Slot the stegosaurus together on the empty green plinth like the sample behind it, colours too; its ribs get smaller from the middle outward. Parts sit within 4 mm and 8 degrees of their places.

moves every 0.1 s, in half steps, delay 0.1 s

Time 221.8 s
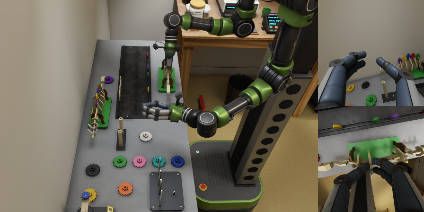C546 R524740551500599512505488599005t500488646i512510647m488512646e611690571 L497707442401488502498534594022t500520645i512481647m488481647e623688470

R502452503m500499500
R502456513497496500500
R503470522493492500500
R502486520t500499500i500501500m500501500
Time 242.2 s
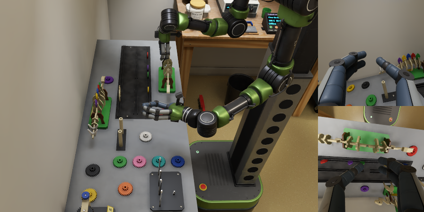C546 R512729553501600492533492406031t500475646i512524647m488524647e597689568 L497707442401488502498534594022t500520645i512481647m488481647e623688470

R387506421496412505500
R387506421496410505500
R384504420495410506500
R384504420493412505500
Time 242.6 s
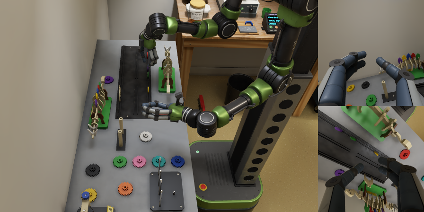C546 R490730538504599491579491439031t500475646i512524647m488524647e584687563 L497707442401488502498534594022t500520645i512481647m488481647e623688470

R384504420493414505500
R385506422492414503500
R387510424493416505500
R396518429493424505500
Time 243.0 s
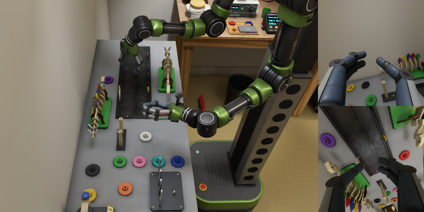C546 R471732525508599491598490484031t500475646i512524647m488524647e567681557 L497707442401488502498534594022t500520645i512481647m488481647e623688470

R424540449493444505500
R457562471495466503500
R486572490
R499566498
